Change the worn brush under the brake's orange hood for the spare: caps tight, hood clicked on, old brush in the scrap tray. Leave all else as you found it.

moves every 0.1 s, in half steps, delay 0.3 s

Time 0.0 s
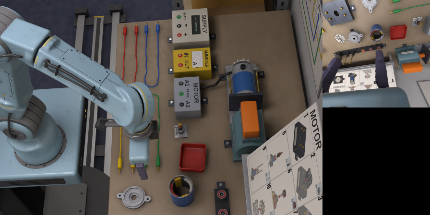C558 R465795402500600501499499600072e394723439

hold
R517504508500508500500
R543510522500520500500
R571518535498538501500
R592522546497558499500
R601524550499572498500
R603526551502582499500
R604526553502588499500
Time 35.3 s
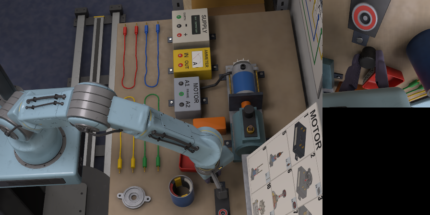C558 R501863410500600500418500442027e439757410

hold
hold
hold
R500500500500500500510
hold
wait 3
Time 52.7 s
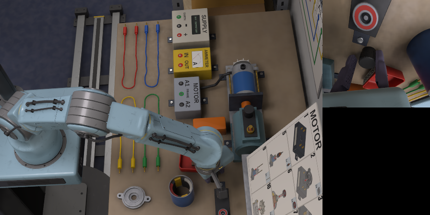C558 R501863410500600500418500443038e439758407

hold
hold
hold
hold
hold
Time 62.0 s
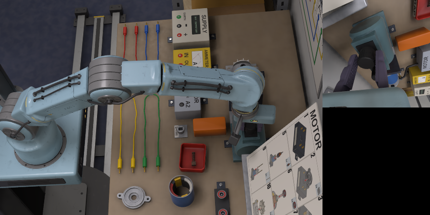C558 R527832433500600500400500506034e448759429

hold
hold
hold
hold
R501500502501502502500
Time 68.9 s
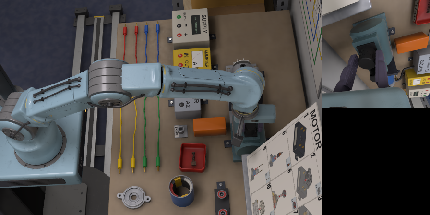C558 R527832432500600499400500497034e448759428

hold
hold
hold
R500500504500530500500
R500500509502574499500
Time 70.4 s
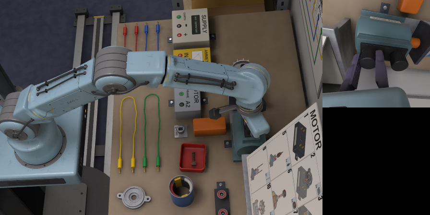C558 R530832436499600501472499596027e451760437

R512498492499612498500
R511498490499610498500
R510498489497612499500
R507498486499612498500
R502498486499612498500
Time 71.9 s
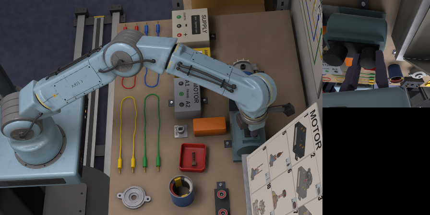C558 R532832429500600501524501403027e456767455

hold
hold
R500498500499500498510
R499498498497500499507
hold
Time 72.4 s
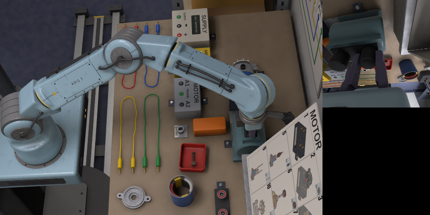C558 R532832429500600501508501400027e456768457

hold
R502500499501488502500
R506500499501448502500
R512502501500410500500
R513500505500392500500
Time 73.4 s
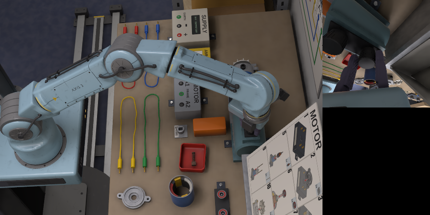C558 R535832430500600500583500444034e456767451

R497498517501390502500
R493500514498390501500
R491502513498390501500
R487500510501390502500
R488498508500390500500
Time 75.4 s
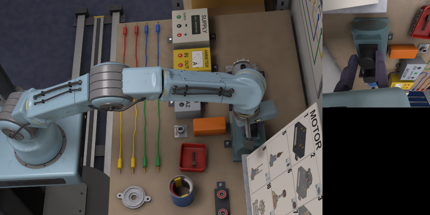C558 R528832432500600500403500474034e449760426

hold
R501502502500528500500
R499502507500572500500
R501502511499598498500
R503502512499604498500
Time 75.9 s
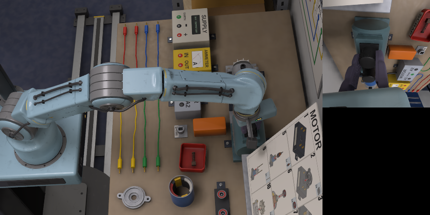C558 R528832432500600500403500474027e449760426

R505502511501602497500
R507502510501602497500
R510500507499604498500
R511500506499608498500
R512500503499608498500
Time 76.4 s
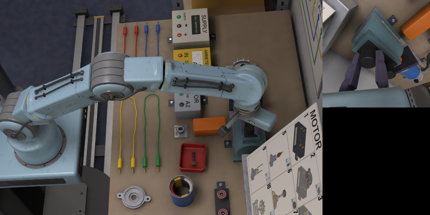C558 R529832435500600500421500561027e449759432

R512500501499608498500
R513500499499608498500
R512500497499608498500
R510500493499608498500
R509500491499610498500
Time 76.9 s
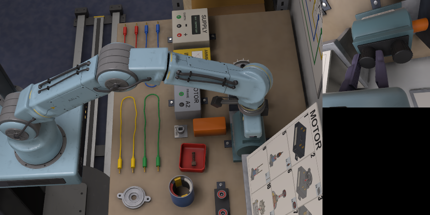C558 R532832436499600501511499599027e452761440

R508500489499610498500e508510512
R506500489499608498500
R503500488499610498500
R500500487499610498500
R497500488499610498500
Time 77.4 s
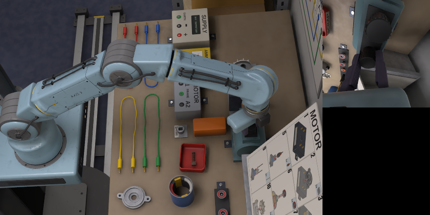C558 R534832434500600501591500541027e455765445

R495500489499608498500
R493500490499600498500
R494500492499582498500
R493500494499568498500
R494500496499562498500
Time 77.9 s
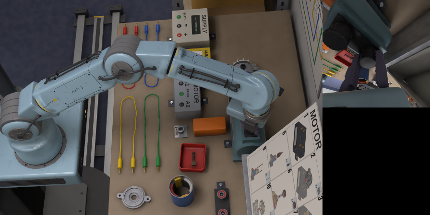C558 R534832431499600500582501443027e456767449

R495500498499552498500
R497500499500528500500
hold
hold
hold
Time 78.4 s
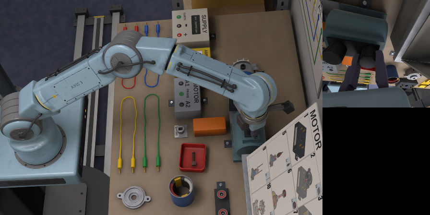C558 R533832429500600500540500408028e456767454

hold
hold
R500502500
hold
hold
R497502499499530498500
R495502498499554498500
R496502500500540500500
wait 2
R500500500499502498510
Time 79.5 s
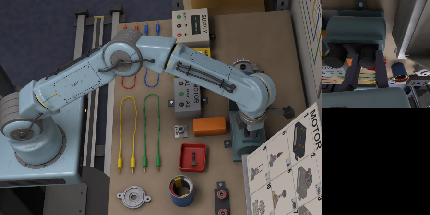C558 R532832429500600500520500402028e456767455

R500500500499502498509
hold
hold
hold
hold
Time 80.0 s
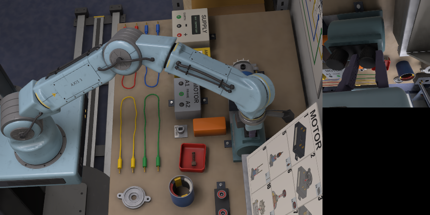C558 R532832429500600500514500401037e456767456

hold
hold
R501500502
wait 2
R502496499
R500490496
R500474496
R499460498500494500518
R491450509499466503500
R482448519499436503500
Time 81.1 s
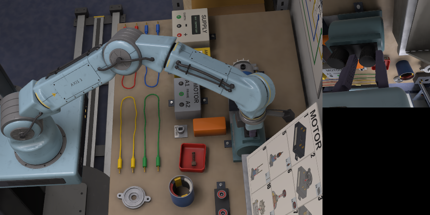C558 R532831429500600500514500401036e455767456

R474466525500416500500
R471486529500404500500
R470496531500400500500
R472500531499400503500
R472500526499400503500
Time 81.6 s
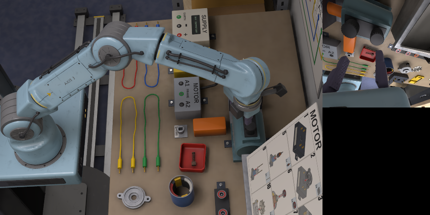C558 R528820433500600500561500421054e450759454

R475500527500400500500
R474500525500400500500
R475500527499400503500
R475500527499400503500
R473502528500400500500
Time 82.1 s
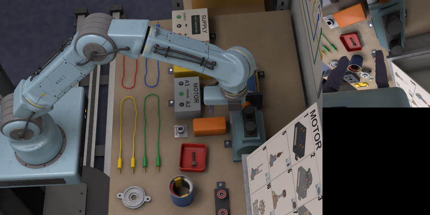C558 R520820441501600500600499505054e442750453

R473504528500402500500
R472508531498400501500
R468516535498400501500
R464526537498408501500
R463556539501440502500
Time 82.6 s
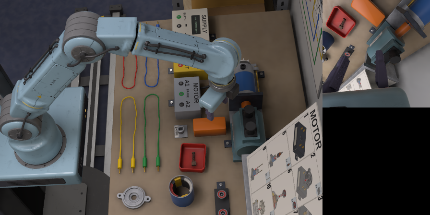C558 R513820448500600500553500585054e435744450

R467582538501474502500
R478590524
R491580509
R498562501
R501544502
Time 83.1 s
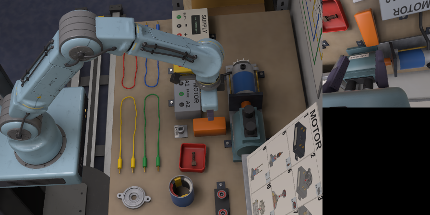C558 R504835458500600500498500600054e433742449

R498522501
R500506500
hold
R500500500
R500504500
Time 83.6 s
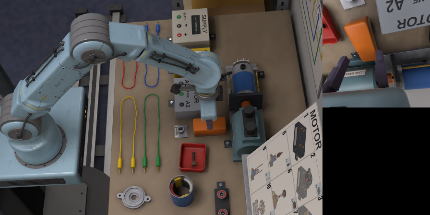C558 R503847459500600500499500600054e439746450

R499524498
R501548497
R501560497
R500558496
R500540496
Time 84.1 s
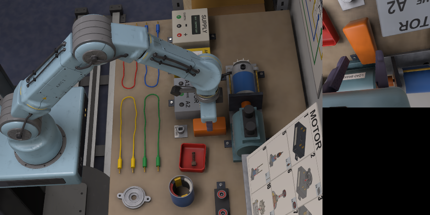C558 R503851459500600500499500600054e440747450

R500520496
hold
R499500498
R499500498500498500476
hold
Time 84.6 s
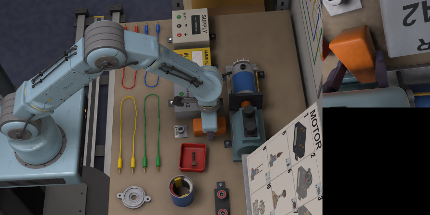C558 R503862458500600500499500600054e445753450

hold
hold
hold
hold
hold
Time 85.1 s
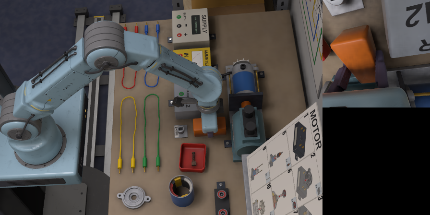C558 R503862457500600500498500600043e445753450

hold
R500468500
R500434500500504500500
R500406500499518498500
R500400500500536500500
R502406499500562500500
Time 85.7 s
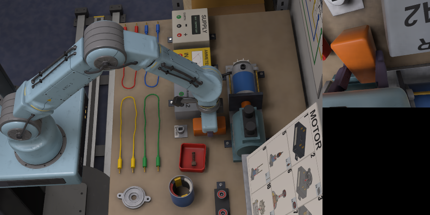C558 R503860457499600500498500600042e444752450

R505422497500582500500e471476513
R512434497502590499500e480486514
R515442491502590499500
R523446487500590500500
R534450482500592500500
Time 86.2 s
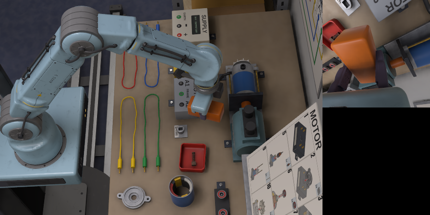C558 R503835457500600499543500590042e433742453

R550458475502590499500
R566466463502584499500
R579484457500552500500
R586498453500520500500
R579504457
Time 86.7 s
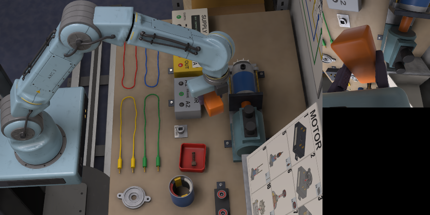C558 R512820453500600500597500525042e434743457

R565506463
R547508474
R532514483
R514510491
hold
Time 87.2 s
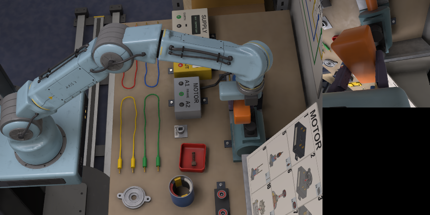C558 R532818442499600500600501501042e452761452

R500498500
hold
hold
R500528500
R500556500
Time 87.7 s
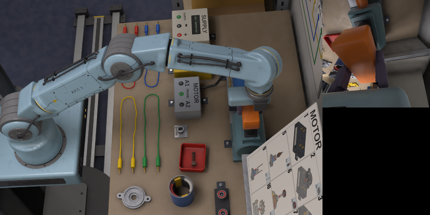C558 R536820439500600500600500502042e455766450

R500560500
R500544500
R500532500
R500524500
R500522500
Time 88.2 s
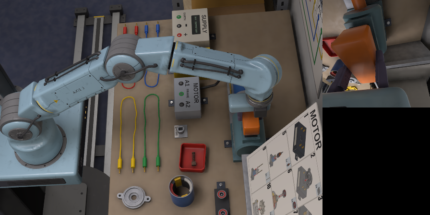C558 R537829439500600500600500502042e456767450

R500526500
R500528500
hold
hold
R500516500
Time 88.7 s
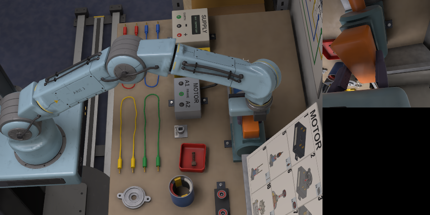C558 R536833439499600500600501502042e457768450

R500506500499500498514
R500504500
hold
hold
R500500500
R502496499
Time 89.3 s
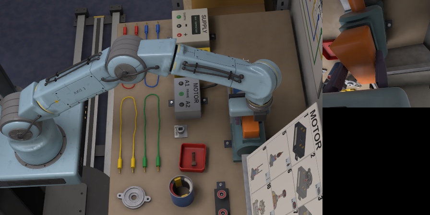C558 R537833439500600500600500502055e457768450

R504488500
R504462500
R500434500
R482416499
R464414499
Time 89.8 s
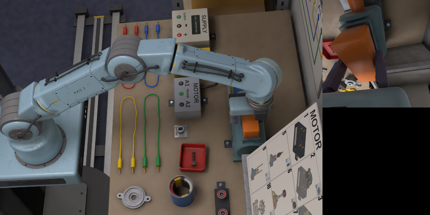C558 R537831439500600500600500502056e457768450

R440430499
R422452499
R416466499
R425474500
R438482500
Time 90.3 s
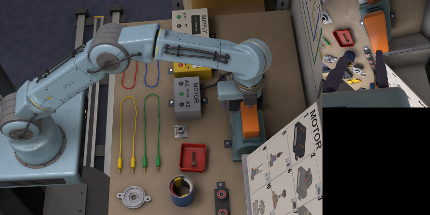C558 R528811439500600500600500502056e449757451

R450484501
R471490500
hold
hold
R500500500
